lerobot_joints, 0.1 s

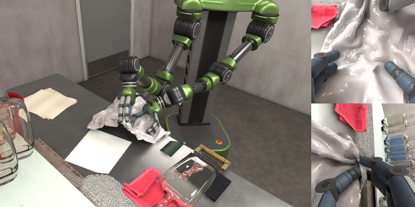R joints 40 36 101 22 -111 -13, 658 -573 873, 93 -15 -34, 30 -22 93, 0, tips 0 -4 145, 12 3 146, -12 2 147. L joints -56 54 37 43 -28 52, 596 -506 776, 79 -52 -34, -58 -81 -11, 74, tips 0 44 146, 12 -45 147, -12 -49 147. Torso joints 335. Camera 1350 -570 1403, -83 13 -55, 11 99 7
{"right_j1.pos": 40.5, "right_j2.pos": 35.6, "right_j3.pos": 100.9, "right_j4.pos": 22.5, "right_j5.pos": -111.0, "right_j6.pos": -12.7, "right_grip.pos": 0, "right_thumb_x.pos": 0.0, "right_thumb_y.pos": -4.4, "right_thumb_z.pos": 145.1, "right_index_x.pos": 11.5, "right_index_y.pos": 2.8, "right_index_z.pos": 146.0, "right_middle_x.pos": -11.5, "right_middle_y.pos": 1.9, "right_middle_z.pos": 147.0, "left_j1.pos": -55.5, "left_j2.pos": 54.3, "left_j3.pos": 37.1, "left_j4.pos": 43.3, "left_j5.pos": -28.4, "left_j6.pos": 51.6, "left_grip.pos": 58, "left_thumb_x.pos": 0.0, "left_thumb_y.pos": 43.6, "left_thumb_z.pos": 145.7, "left_index_x.pos": 11.5, "left_index_y.pos": -44.9, "left_index_z.pos": 147.1, "left_middle_x.pos": -11.5, "left_middle_y.pos": -49.4, "left_middle_z.pos": 147.1, "t1.pos": 335.0}

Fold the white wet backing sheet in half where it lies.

{"right_j1.pos": 40.9, "right_j2.pos": 35.5, "right_j3.pos": 100.9, "right_j4.pos": 22.8, "right_j5.pos": -111.1, "right_j6.pos": -13.3, "right_grip.pos": 0, "right_thumb_x.pos": 0.0, "right_thumb_y.pos": 17.2, "right_thumb_z.pos": 132.8, "right_index_x.pos": 11.5, "right_index_y.pos": -11.8, "right_index_z.pos": 138.2, "right_middle_x.pos": -11.5, "right_middle_y.pos": -16.3, "right_middle_z.pos": 137.2, "left_j1.pos": -56.2, "left_j2.pos": 54.5, "left_j3.pos": 36.5, "left_j4.pos": 41.8, "left_j5.pos": -27.3, "left_j6.pos": 53.3, "left_grip.pos": 43, "left_thumb_x.pos": 0.0, "left_thumb_y.pos": 38.8, "left_thumb_z.pos": 145.6, "left_index_x.pos": 11.5, "left_index_y.pos": -40.0, "left_index_z.pos": 146.6, "left_middle_x.pos": -11.5, "left_middle_y.pos": -42.0, "left_middle_z.pos": 147.1, "t1.pos": 334.8}
